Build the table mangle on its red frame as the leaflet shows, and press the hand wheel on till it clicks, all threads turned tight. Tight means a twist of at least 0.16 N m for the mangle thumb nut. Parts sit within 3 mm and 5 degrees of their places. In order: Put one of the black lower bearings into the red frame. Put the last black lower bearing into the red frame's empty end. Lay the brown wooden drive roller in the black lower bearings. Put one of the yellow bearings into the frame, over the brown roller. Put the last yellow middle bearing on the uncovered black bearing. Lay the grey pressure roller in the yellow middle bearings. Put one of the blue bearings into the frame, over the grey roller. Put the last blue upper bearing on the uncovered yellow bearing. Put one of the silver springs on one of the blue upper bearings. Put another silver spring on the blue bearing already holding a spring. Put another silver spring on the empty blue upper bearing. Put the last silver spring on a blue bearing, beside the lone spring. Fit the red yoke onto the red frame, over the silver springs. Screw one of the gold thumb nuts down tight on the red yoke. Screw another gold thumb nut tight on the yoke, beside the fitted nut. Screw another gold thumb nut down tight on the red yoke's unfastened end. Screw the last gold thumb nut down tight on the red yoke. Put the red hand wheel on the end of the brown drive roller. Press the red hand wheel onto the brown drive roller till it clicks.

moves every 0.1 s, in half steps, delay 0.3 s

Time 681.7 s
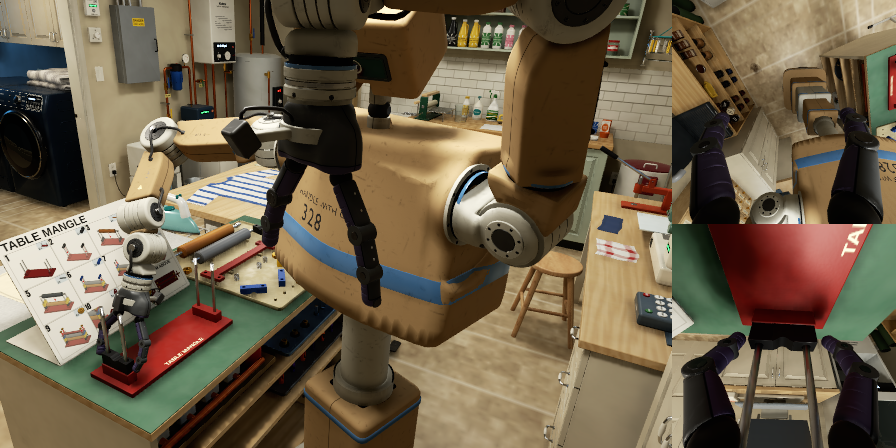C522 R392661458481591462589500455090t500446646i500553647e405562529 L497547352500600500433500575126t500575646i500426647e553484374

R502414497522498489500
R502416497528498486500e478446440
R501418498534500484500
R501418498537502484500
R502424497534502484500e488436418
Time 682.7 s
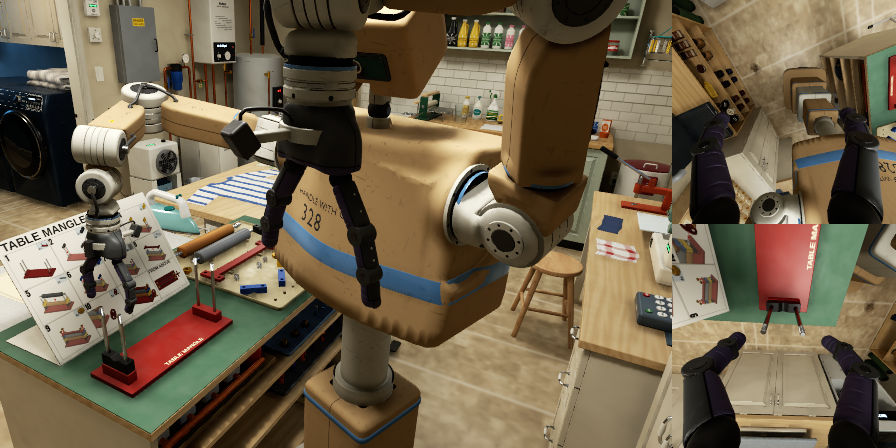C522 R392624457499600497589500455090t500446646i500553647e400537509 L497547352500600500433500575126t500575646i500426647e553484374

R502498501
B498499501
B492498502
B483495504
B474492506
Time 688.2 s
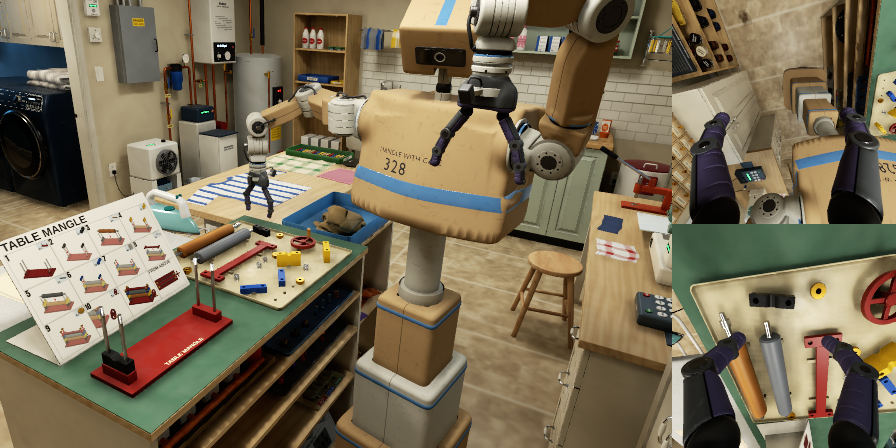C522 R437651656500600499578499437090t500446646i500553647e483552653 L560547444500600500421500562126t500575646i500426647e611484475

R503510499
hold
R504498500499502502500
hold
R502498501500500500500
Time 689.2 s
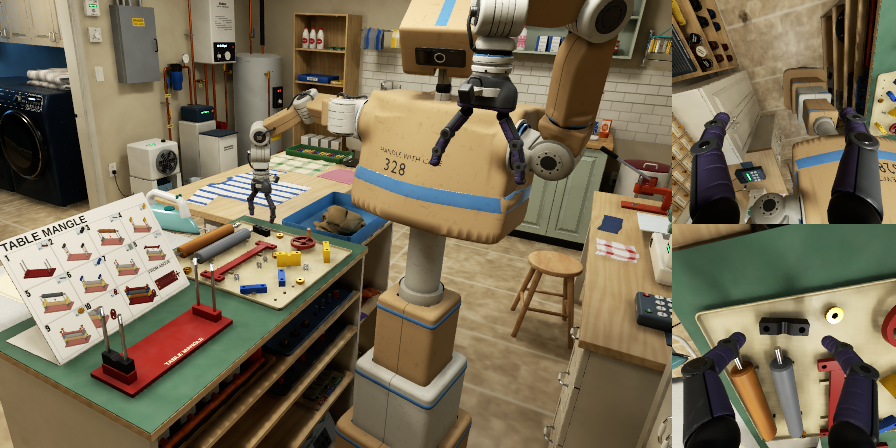C522 R438659661500600500576500436090t500446646i500553647e481557653 L560547444500600500421500562126t500575646i500426647e611484475

R497552496
R501546498
R503526499
hold
hold
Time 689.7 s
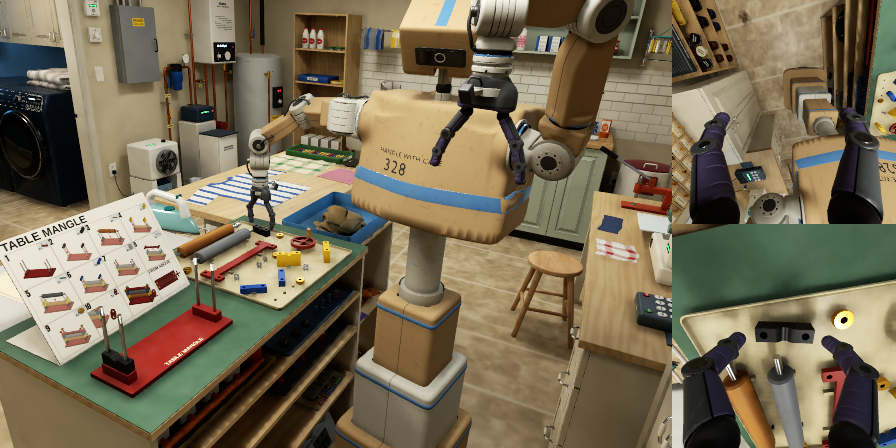C522 R437667661500600499577499436090t500446646i500553647e478562651 L560547444500600500421500562126t500575646i500426647e611484475

hold
R504496500502498501500t500507500i500495500
Rt500513500i500489500
Ri500489500
Ri500489500
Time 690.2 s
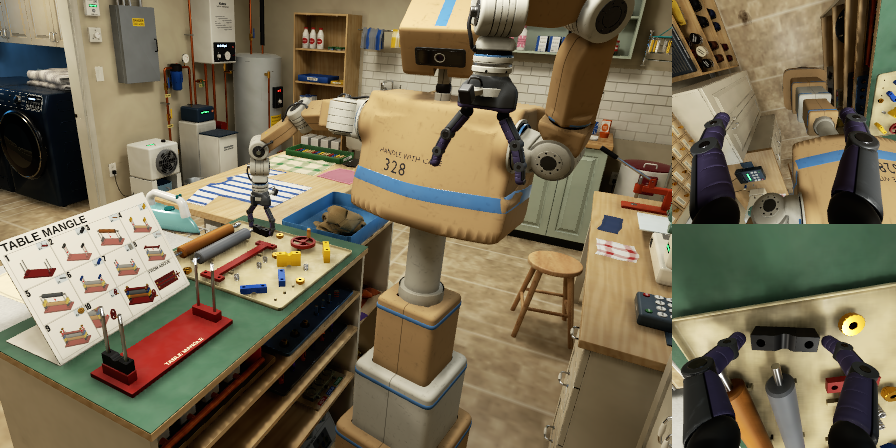C522 R437671660500600500577500436090t500446646i500553647e477564650 L560547444500600500421500562126t500575646i500426647e611484475

Rt500495500i500496500
Rt500502500i500487499
Rt500511499i500478497
Rt500516499i500478497
Rt500521497i500475495
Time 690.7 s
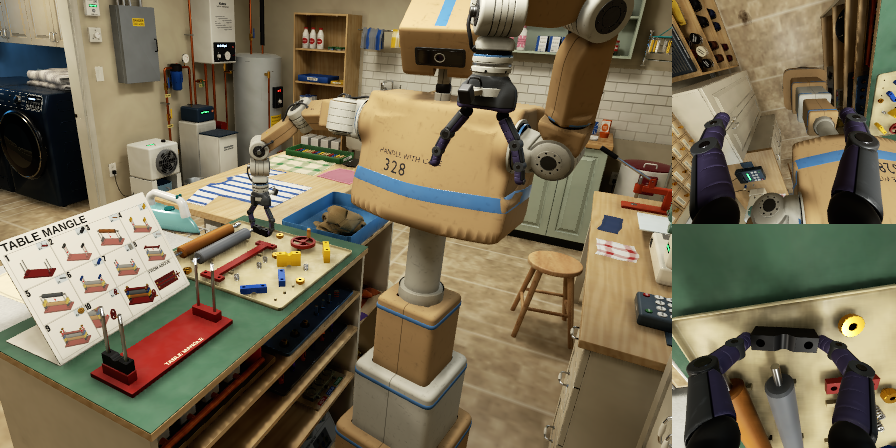C522 R437671661500600500578500437073t500455646i500545647e477564650 L560547444500600500421500562126t500575646i500426647e611484475

R503492499t500521497
R503464499
R503432499t500518498i500474495
R505414496e522454514
R504410484e524460514
R504430459e517466507
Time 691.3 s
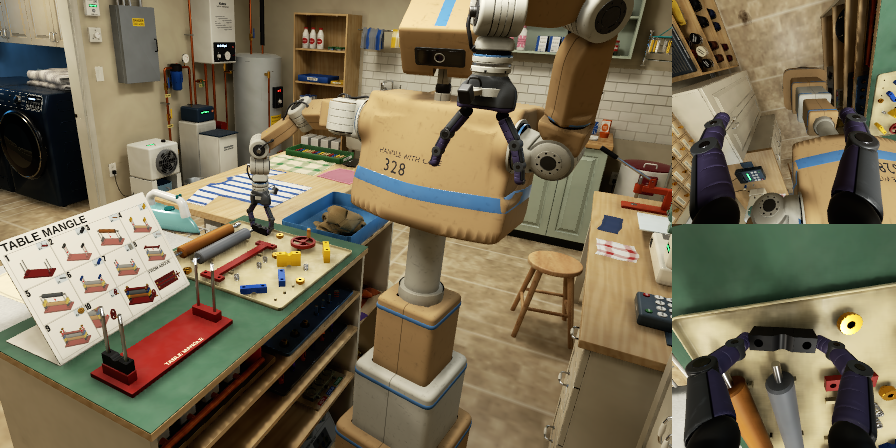C522 R437666661500600501578501437070t500455646i500542647e479559652 L560547444500600500421500562126t500575646i500426647e611484475

R506458432498498499500e506480506
R506480412498496499500e498502499
R504492397498496499500e485508494
R504496390500496500500e469510490
R505498393500496500500e461510483
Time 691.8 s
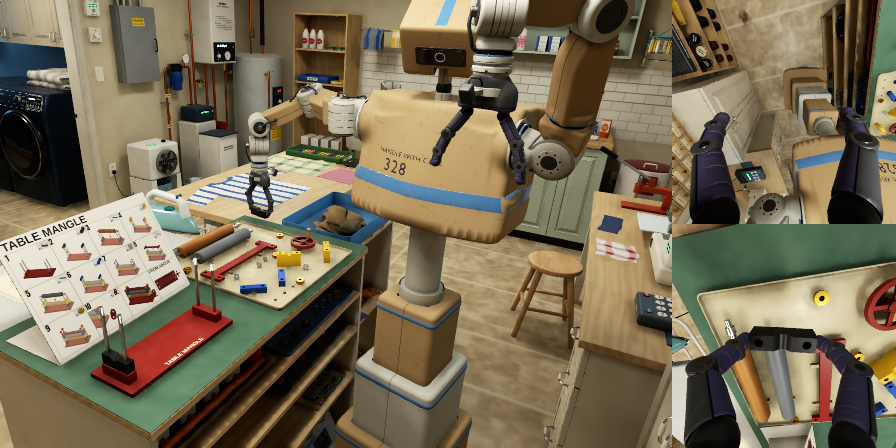C522 R437650652499600501578501437070t500455646i500542647e484552654 L560547444500600500421500562126t500575646i500426647e611484475

R506496391498494499500e451510477
R505496393e443508471
R506498394498496499500e437510461
R506498394498496499500e430508452
R504496395498496499500e428502444
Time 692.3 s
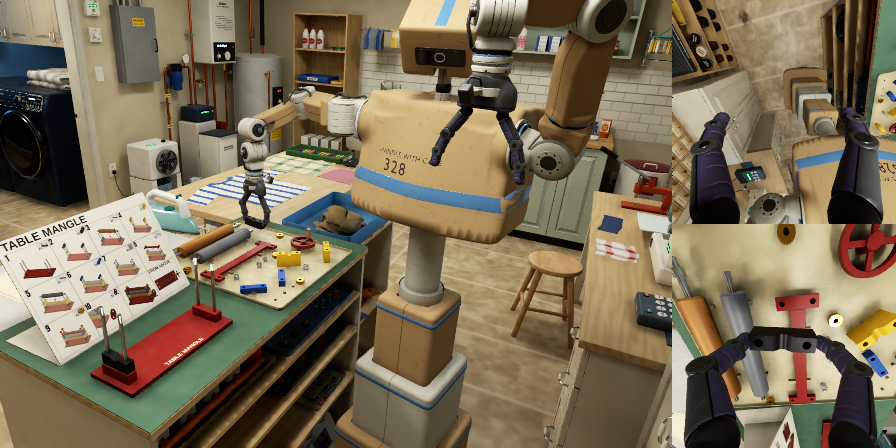C522 R437649623499600501580501441070t500455646i500542647e476554651 L560547444500600500421500562126t500575646i500426647e611484475

R506496394500496500500e427504434 L504500500
R504494395500496500500
R504494395498494499500
R500488397
R496478400498496499500
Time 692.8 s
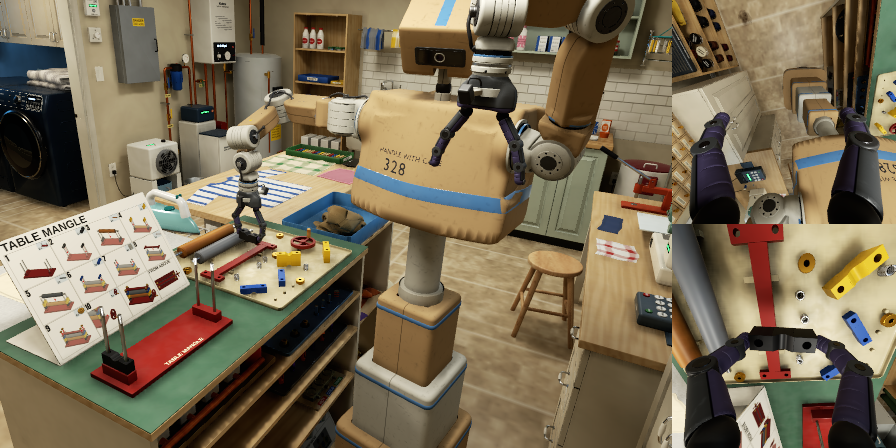C522 R438649595500600501583501444070t500455646i500542647e457556637 L560547444500600500421500562126t500575646i500426647e611484475

R492468399497496501500
R489460405499496502500
R484454404500496500500e470476410
R483450403498496499500e478462408
R481448407500496500500e485450407
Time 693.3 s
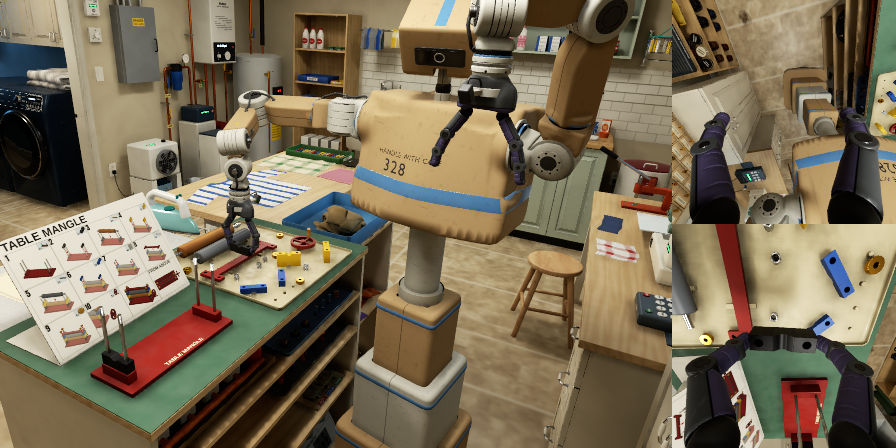C522 R436646567500600500585500447070t500455646i500542647e442554614 L560547444500600500421500562126t500575646i500426647e611484475

R481448410500496500500e494446408
R481446407499496502500e502452401
R480450409499496502500e508464406
R477460410499496502500
R475468409499496502500
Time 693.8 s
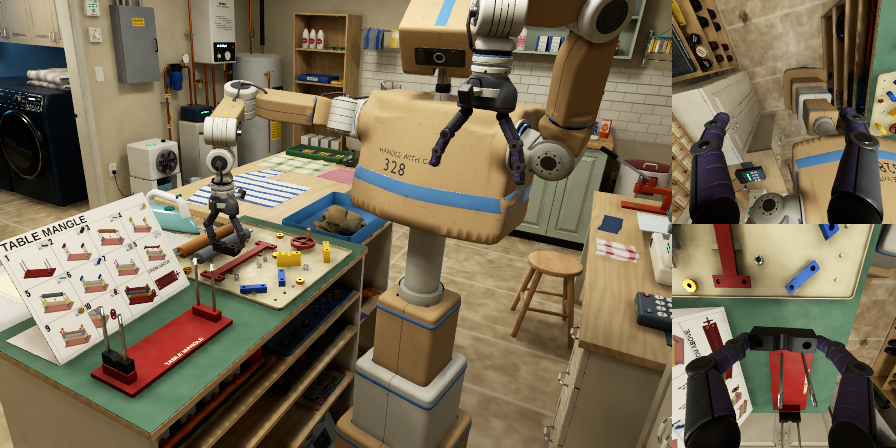C522 R430632538500600500587500450070t500455646i500542647e436541584 L560547444500600500421500562126t500575646i500426647e611484475

R479480422
R483490440499498502500
R492496466
R500496491
hold
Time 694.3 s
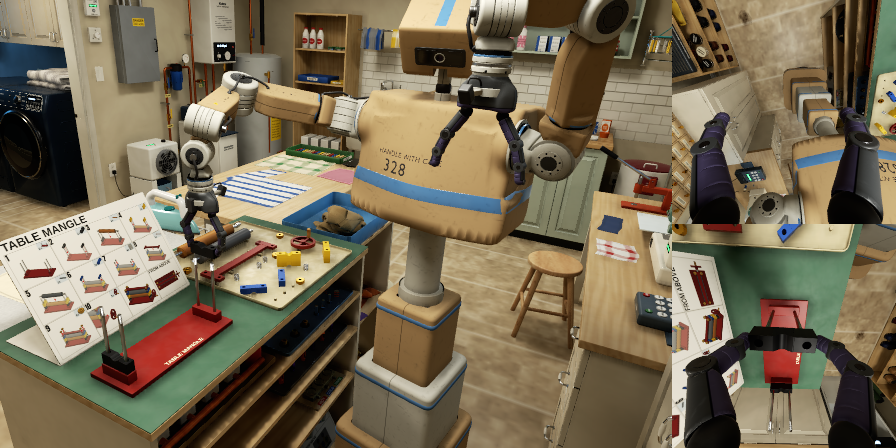C522 R423624517500600501588500453070t500455646i500542647e440538565 L560547444500600500421500562126t500575646i500426647e611484475

hold
hold
hold
R503498502
hold
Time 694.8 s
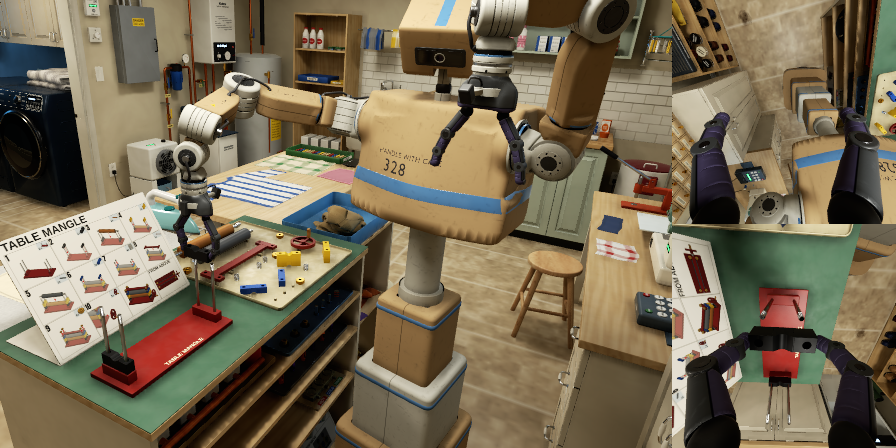C522 R422624512499600500589500454070t500455646i500542647e442538560 L560547444500600500421500562126t500575646i500426647e611484475

hold
hold
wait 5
R509500517500498500500
R516506529
R513510526500498500500
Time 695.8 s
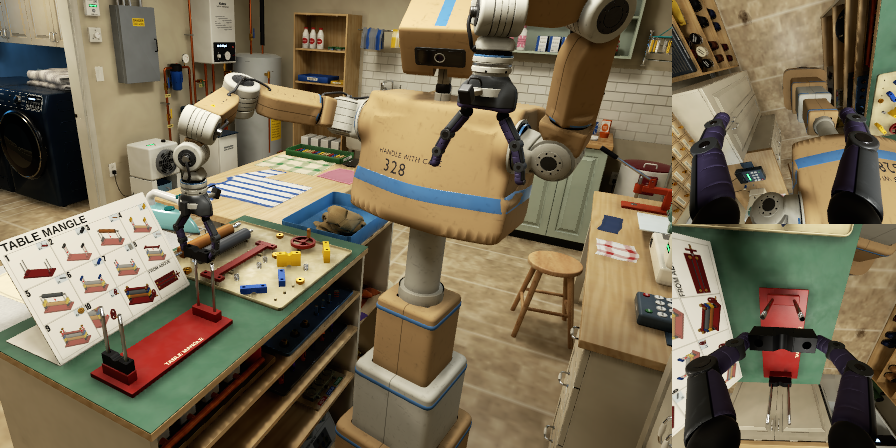C522 R422624512499600500589501454070t500455646i500542647e442538560 L560547444500600500421500562126t500575646i500426647e611484475

R507512513
R504516505498500499500
R503520502495500502500
R503530502487500507500
R504540505481500510500
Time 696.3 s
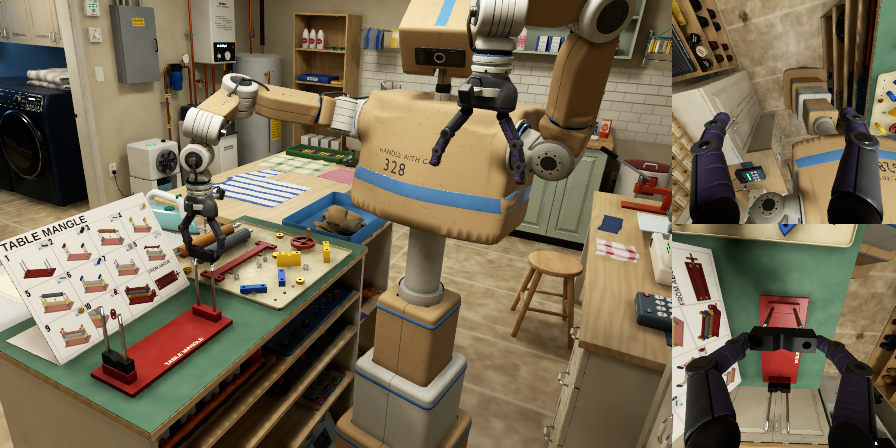C522 R424627517499600500589501455070t500455646i500542647e440539565 L560547444500600500421500562126t500575646i500426647e611484475

R506544506478500511500
R506546506477500512500
R504548505477500512500
R506548506478500511500e496528541
R506548506478498511500
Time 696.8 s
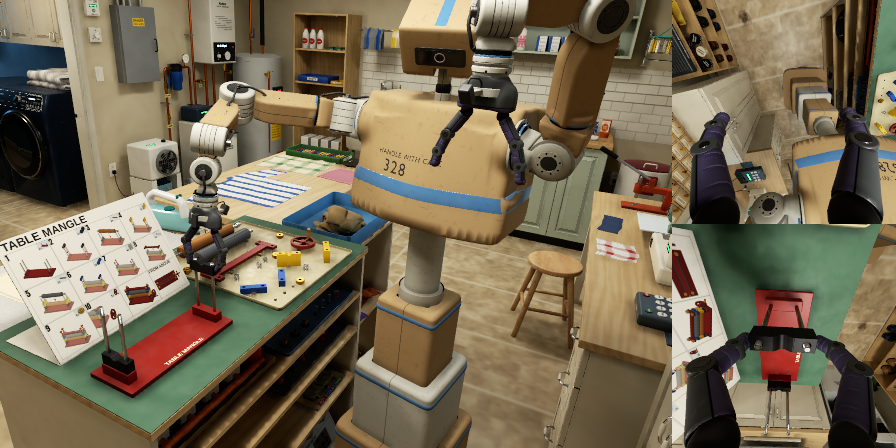C522 R424636517494599488589500455070t500455646i500542647e437545574 L560547444500600500421500562126t500575646i500426647e611484475

R506550506479498509500
R504556505482500508500
R504558505487500507500
R504550505
R503534502496500503500
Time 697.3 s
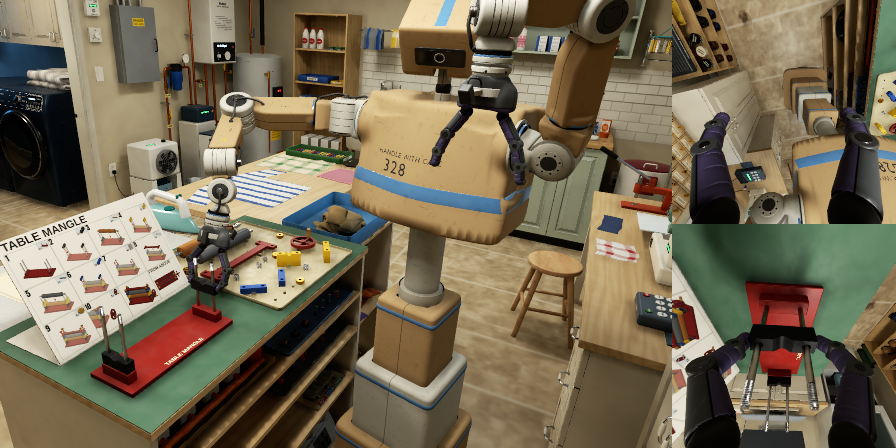C522 R424652517483593467589500455070t500455646i500542647e436557587 L560547444500600500421500562126t500575646i500426647e611484475

R503518502
hold
hold
hold
Rt500514499i500480497
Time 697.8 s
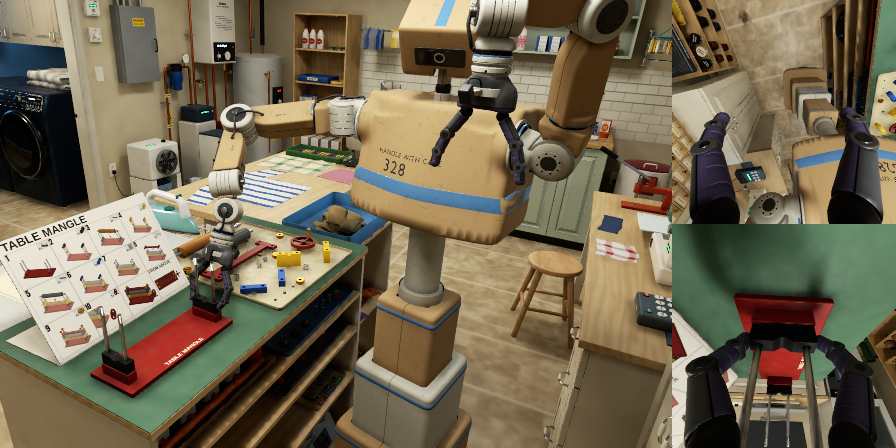C522 R424662517481591463589500454070t500455646i500542647e436562586 L560547444500600500421500562126t500575646i500426647e611484475

Rt500505500i500493500
Rt500499500i500501500
R503496502t500497500i500503500
Rt500495500i500504500
Rt500491500i500511500
Rt500494500i500509500
Ri500505500
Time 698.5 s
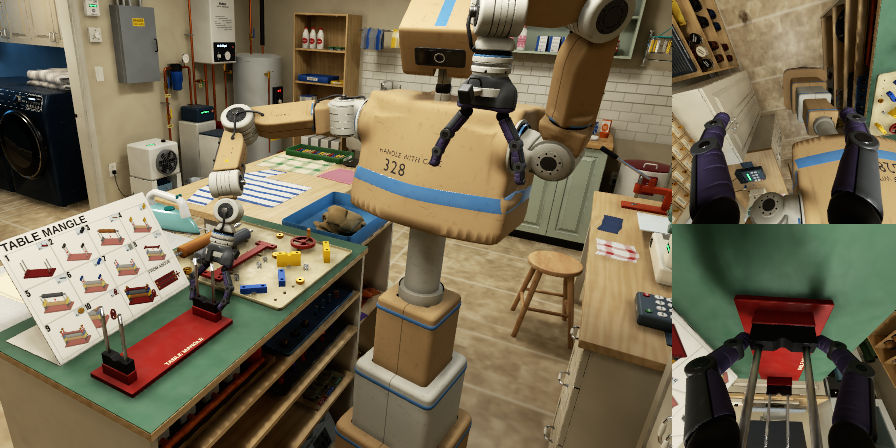C522 R424662518481591463589500455076t500453646i500545647e436562587 L560547444500600500421500562126t500575646i500426647e611484475

hold
Rt500501500
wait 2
R503488502
R503462502
R503436499503500499500
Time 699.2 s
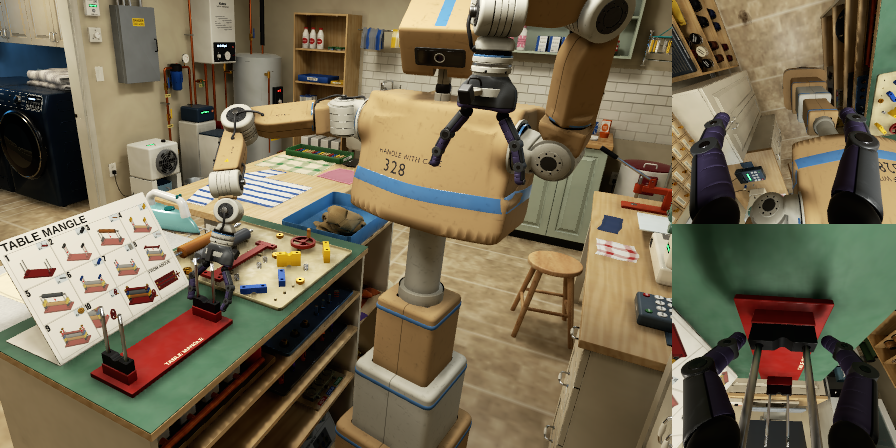C522 R424662517481591463589500455090t500447646i500553647e436562587 L560547444500600500421500562126t500575646i500426647e611484475

R501416498510500494500
R504410497519500490500e497444473 Le494500499
R502410497527500488500e500440450
R500412496533500486500e506438432
R500414496535500483500
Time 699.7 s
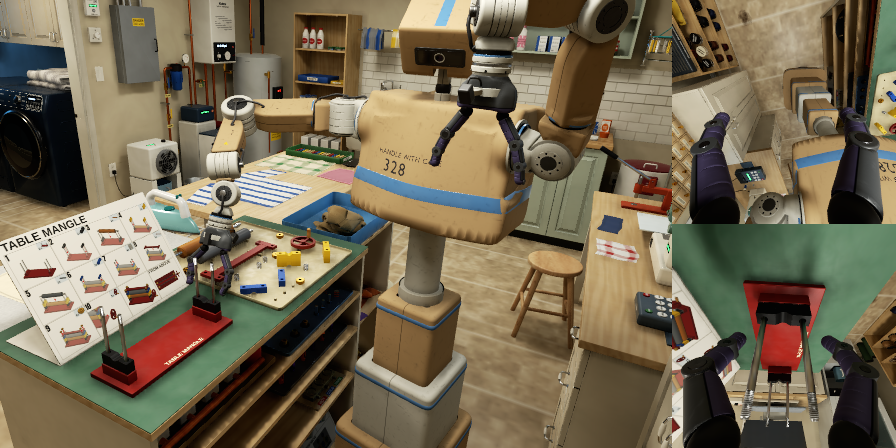C522 R424648518483593467589500455090t500447646i500553647e436556589 L560547444500600500421500562126t500575646i500426647e611484475

R501422498534502484500
R504448500522502489500
hold
hold
hold
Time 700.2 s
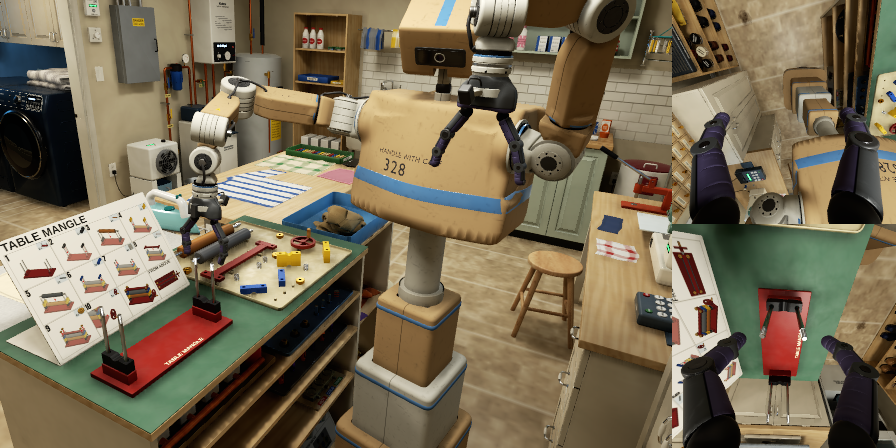C522 R424627517496600492589500455090t500447646i500553647e437541574 L560547444500600500421500562126t500575646i500426647e611484475

R496490523506500497500t500505500i500495500
R490488547512500495500t500512500i500489500
R483504573509500496500i500489500
R480526590t500507500i500489500
R476538601t500504500i500490500
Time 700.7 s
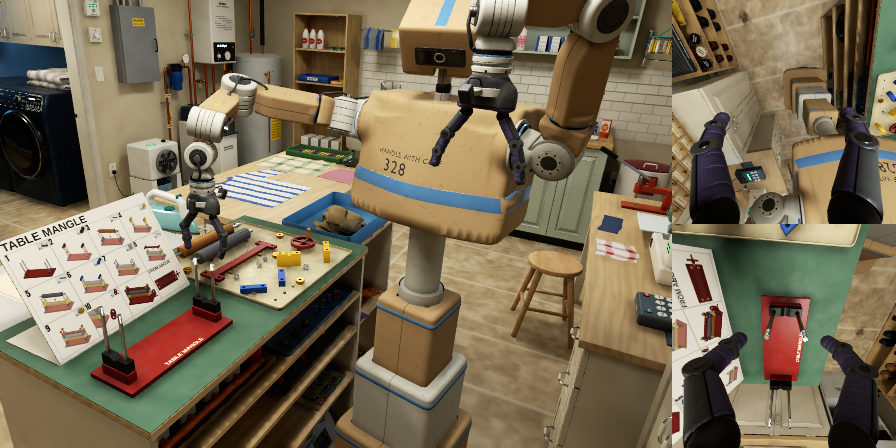C522 R423626521498600497589500455084t500450646i500551647e438539571 L560547444500600500421500562126t500575646i500426647e611484475

R476538601t500503500i500495500
R479534596t500504500i500495500
R479536596t500505500
R478536598502502501500t500501500e509518567
R478536598t500507499i500489498
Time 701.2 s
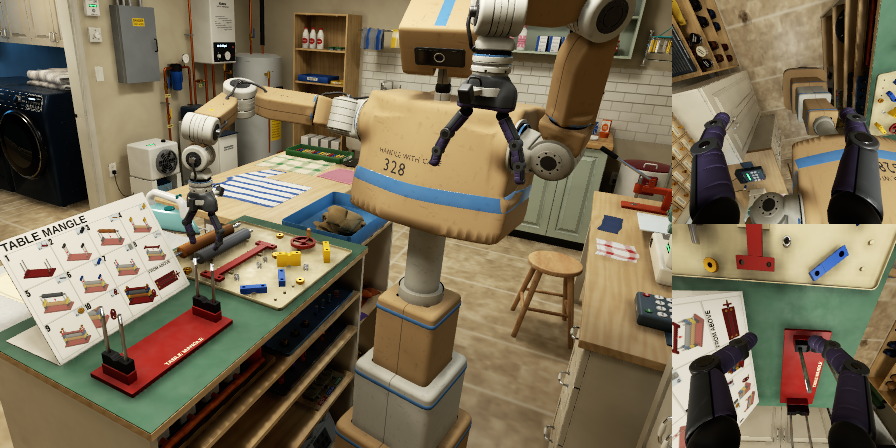C522 R416635548500600500589500455059t500461646i500536647e436545593 L560547444500600500421500562126t500575646i500426647e611484475

R476534597t500502500i500499500
R476532601i500502500
R477526599
R476520601
R478512602500502500500
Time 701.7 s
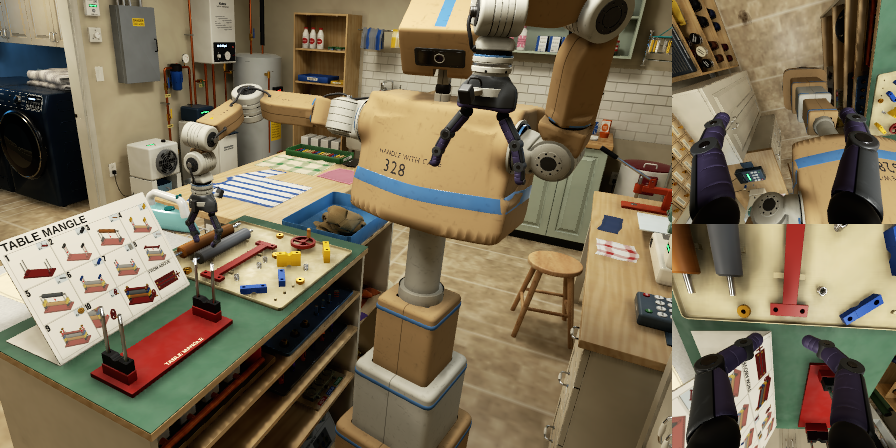C522 R409645574500600500589500454049t500466646i500531646e440551611 L560547444500600500421500562126t500575646i500426647e611484475

R478504602
R475498603
R475496607
R476496606
R475498603
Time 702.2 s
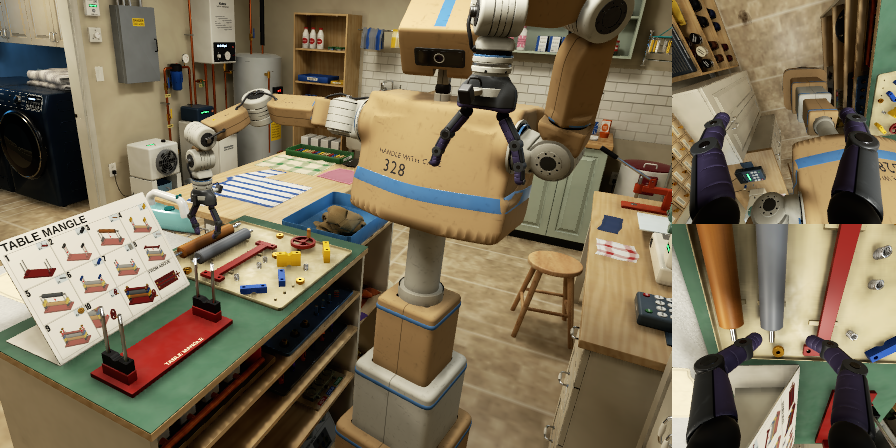C522 R403649599501600499588499453051t500466646i500534646e445554621 L560547444500600500421500562126t500575646i500426647e611484475

R477508595
R480518581502502501500
R488528551
R497534521e492528477
R502526505501500503500e497524489
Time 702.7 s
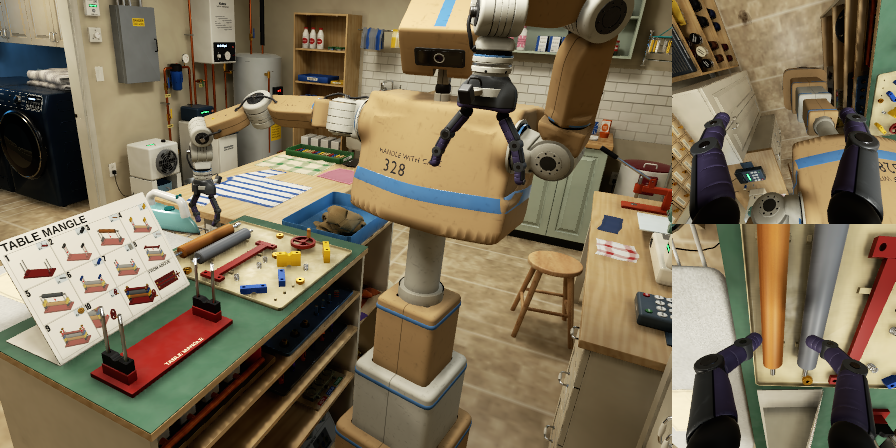C522 R396651626501600499588499453051t500466646i500534646e446556622 L560547444500600500421500562126t500575646i500426647e611484475

R503512502501500503500e500514496
R504502500
hold
hold
hold
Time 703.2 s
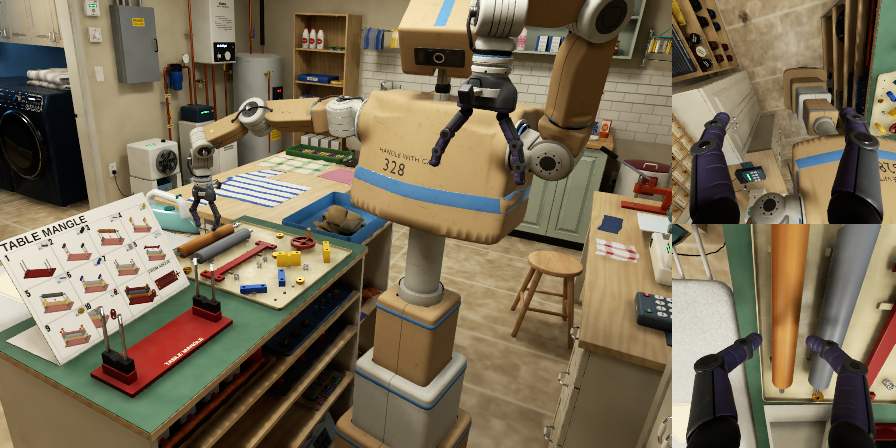C522 R394658631500600500588500453051t500466646i500534646e444561617 L560547444500600500421500562126t500575646i500426647e611484475

hold
hold
R505494498
hold
R505494498
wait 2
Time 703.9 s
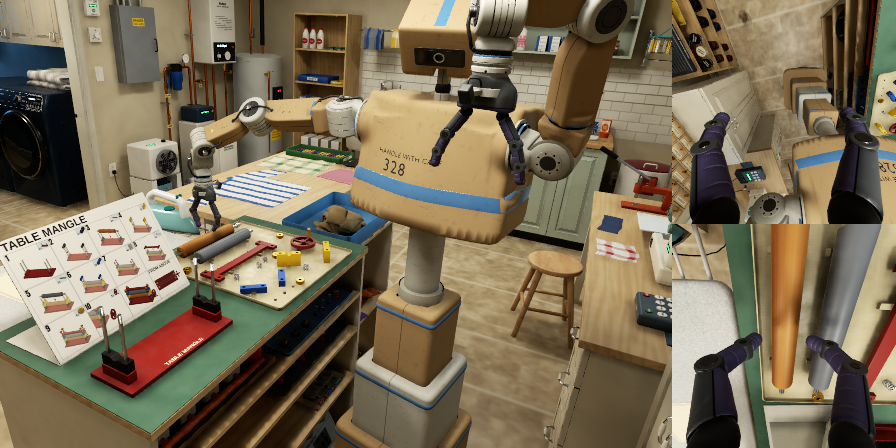C522 R395658631500600500588500453051t500466646i500534646e444561618 L560547444500600500421500562126t500575646i500426647e611484475

R504514500
R504532500
R504538500
R504534500
R504532500
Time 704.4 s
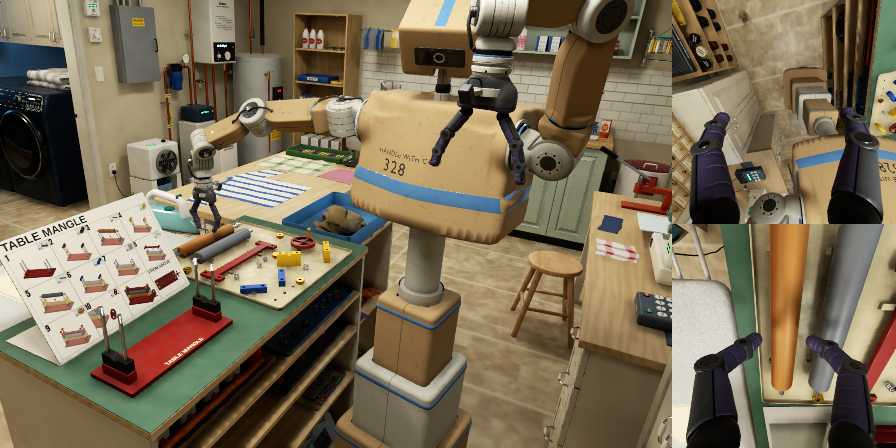C522 R395660631500600500588500453051t500466646i500534646e444561617 L560547444500600500421500562126t500575646i500426647e611484475

R504526500
R504514500
hold
R503496499
hold
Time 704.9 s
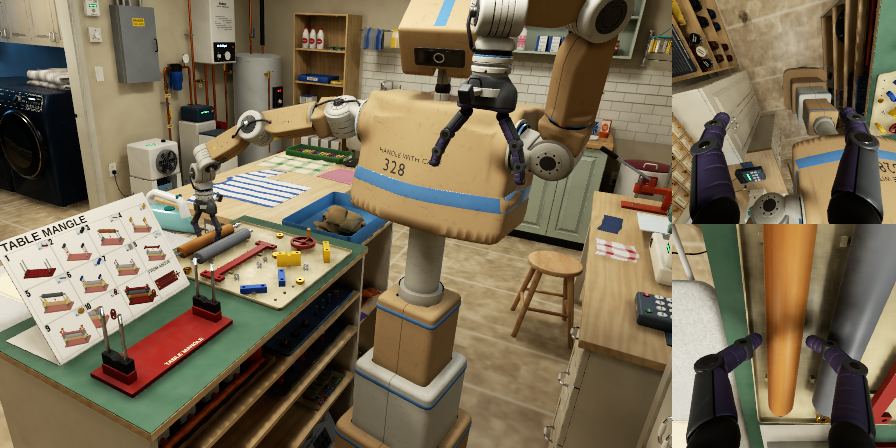C522 R395670631501600500588499453051t500466646i500534646e443569614 L560547444500600500421500562126t500575646i500426647e611484475

Rt500506500i500494500
Rt500512500i500488500
R504494500501500503500t500512500i500488500
Rt500502499i500496499
Rt500514495i500478492
Rt500526488i500461481
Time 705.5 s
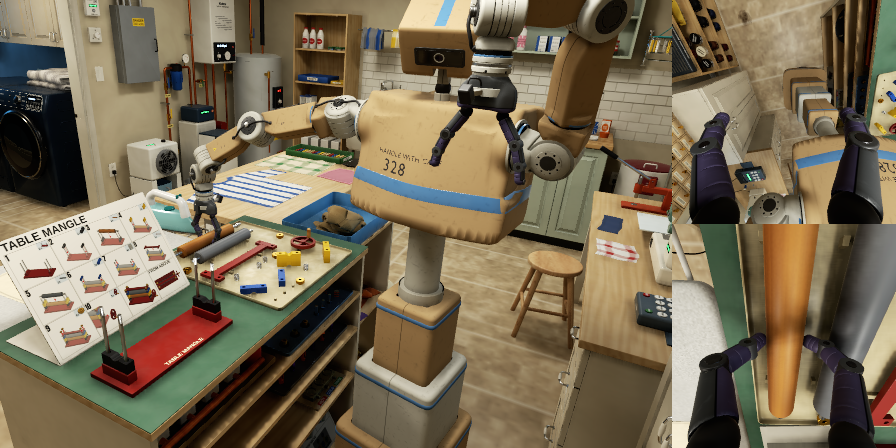C522 R395670631500600500588500453039t500473646i500529647e443570613 L560547444500600500421500562126t500575646i500426647e611484475

Rt500533484i500454474
hold
R503488499t500533485i500453474
R503462499
R505432498
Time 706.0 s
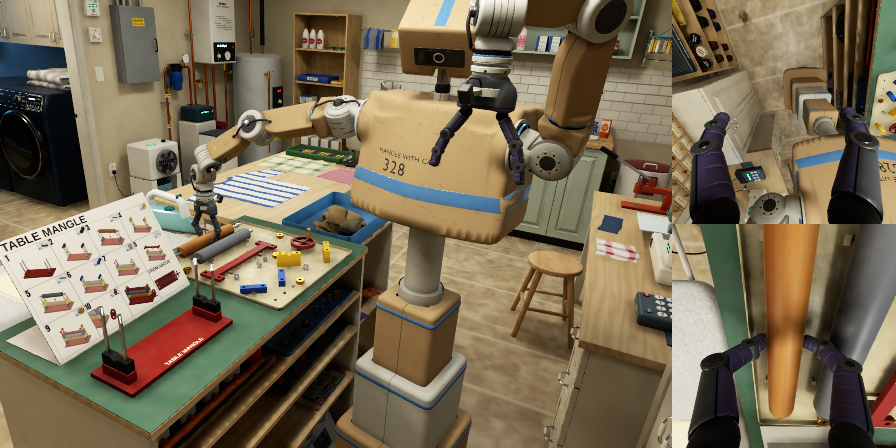C522 R395670631499600500588501453036t500475645i500527646e444569614 L560547444500600500421500562126t500575646i500426647e611484475

R510412494
R518408487
R538430468499494497500
R554458448499488497500
R565478433499486497500
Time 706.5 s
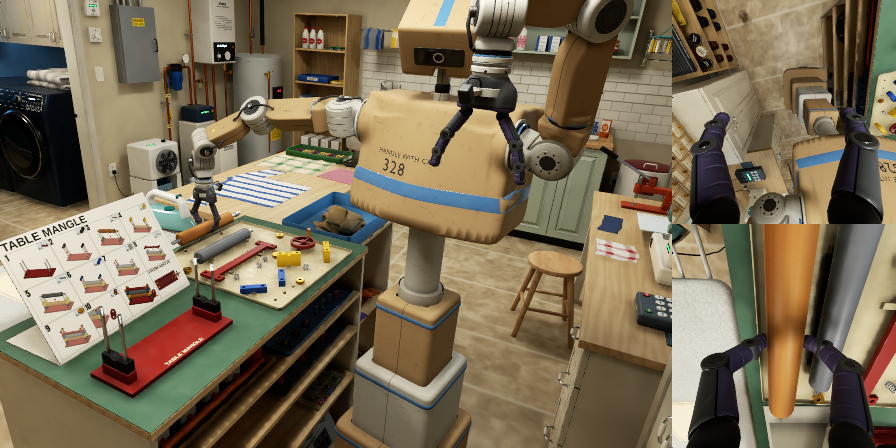C522 R395656630498600501588502453036t500475645i500527646e445560620 L560547444500600500421500562126t500575646i500426647e611484475

R569488424498484499500
R574494420500484500500
R574496420498484499500
R571494421498484499500
R570490420499484497500
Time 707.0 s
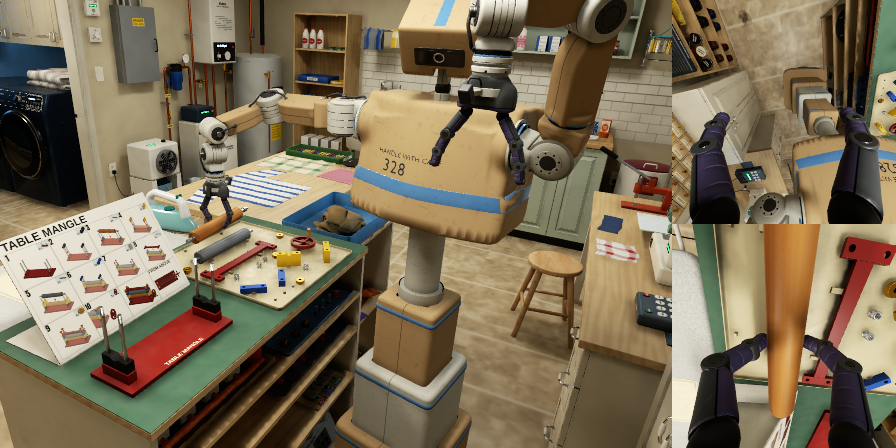C522 R412649612498600501593502465036t500475645i500527646e455555634 L560547444500600500421500562126t500575646i500426647e611484475

R562482420499484497500
R557474417498486499500
R550464413498486499500
R542456416499486497500
R537448413499486497500
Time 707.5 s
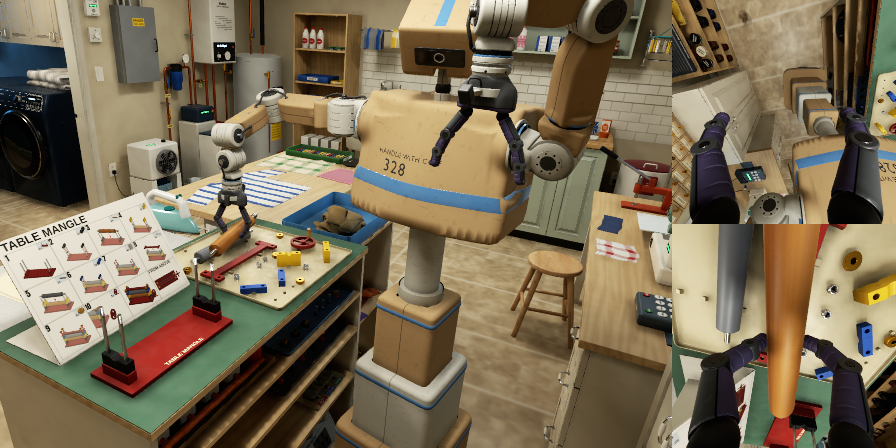C522 R427647592499600501597501477036t500475645i500527646e454554633 L560547444500600500421500562126t500575646i500426647e611484475

R533446411499486497500
R534444409500484500500e459472422 Le497500498
R533444411500486500500e464456416
R531442414500486500500e472446414
R534448418499486497500e482442417
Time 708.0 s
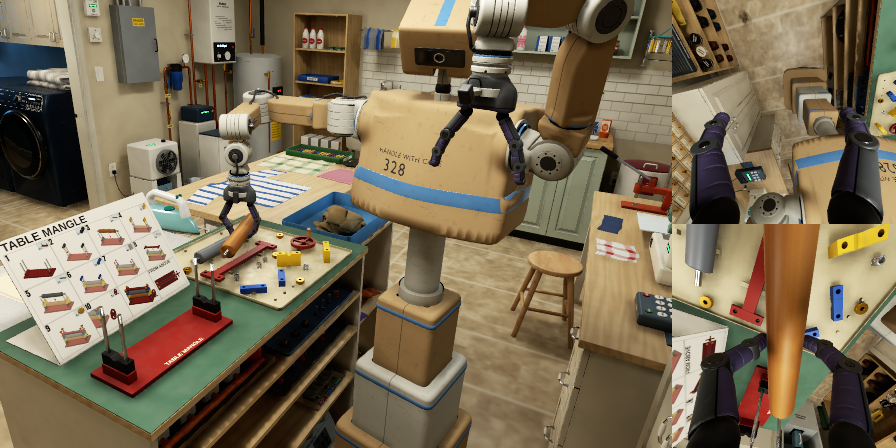C522 R437636568499600500600501490036t500475645i500527646e444554620 L560547444500600500421500562126t500575646i500426647e611484475

R528452429498488499500e492440427
R523462446500492500500e499448440
R514478471e501470466
Re501488487
hold
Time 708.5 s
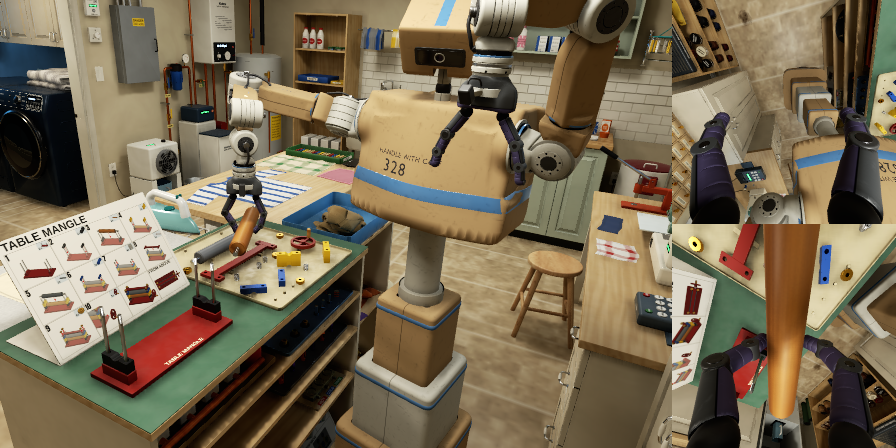C522 R444623547499600500600501503035t500475645i500527646e438539598 L560548444500600500421500562126t500575646i500426647e611484475

hold
hold
hold
B501501499
R504494500 B504502496
